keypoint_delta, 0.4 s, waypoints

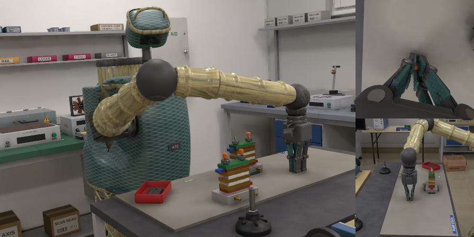R 374 383 1326, 0 100 0, -56 0 83, 7. Camera 410, -1 15 99, 100 6 0

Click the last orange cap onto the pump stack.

R500496500496500507504500495
